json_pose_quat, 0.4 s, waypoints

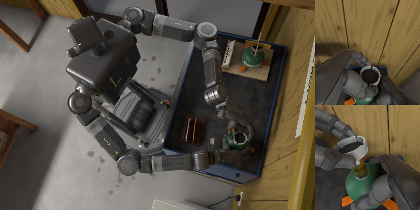R 659 -10 52, -1 77 -64, 100 3 2, 94, tips 20 -10 123, 22 99 125, 4 100 125, -12 98 122, -27 93 108. L 654 -7 160, 31 -58 -76, -88 -47 0, 51, tips 17 -14 124, 24 -81 125, 7 -80 125, -10 -42 56, -22 -42 50. Base. Camera 624 -323 1424, -26 21 -94, 86 50 -13
{"right": {"position": [0.659, -0.010, 0.052], "rotation": [0.297, -0.627, -0.653, -0.304], "gripper": 0.094, "thumb": [0.020, -0.010, 0.123], "index": [0.022, 0.099, 0.125], "middle": [0.004, 0.100, 0.125], "ring": [-0.012, 0.098, 0.122], "little": [-0.027, 0.093, 0.108]}, "left": {"position": [0.654, -0.007, 0.160], "rotation": [0.179, 0.802, -0.484, 0.301], "gripper": 0.051, "thumb": [0.017, -0.014, 0.124], "index": [0.024, -0.081, 0.125], "middle": [0.007, -0.080, 0.125], "ring": [-0.010, -0.042, 0.056], "little": [-0.022, -0.042, 0.050]}, "base": [0.000, 0.000, 0.000]}

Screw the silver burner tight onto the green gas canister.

{"right": {"position": [0.658, -0.010, 0.042], "rotation": [0.297, -0.630, -0.653, -0.298], "gripper": 0.079, "thumb": [0.015, 0.035, 0.124], "index": [0.021, 0.073, 0.127], "middle": [0.004, 0.086, 0.125], "ring": [-0.012, 0.091, 0.122], "little": [-0.028, 0.094, 0.107]}, "left": {"position": [0.656, -0.006, 0.158], "rotation": [0.215, 0.742, -0.573, 0.275], "gripper": 0.070, "thumb": [0.016, -0.004, 0.124], "index": [0.024, -0.089, 0.125], "middle": [0.007, -0.090, 0.125], "ring": [-0.010, -0.040, 0.061], "little": [-0.021, -0.040, 0.055]}}
